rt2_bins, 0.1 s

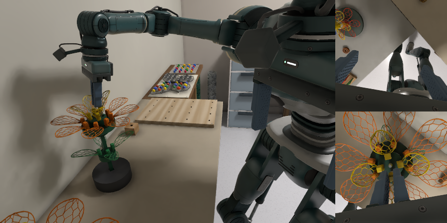R 561 -201 275, 19 5 -98, 29 -96 1, 9. L 312 236 345, 0 0 -100, -1 -100 0, 110. Base. Camera 512 404 518, -23 -86 -46, -95 30 -9

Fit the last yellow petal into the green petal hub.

0 128 128 127 128 128 128 239 128 128 128 128 128 128 0 128 128 128
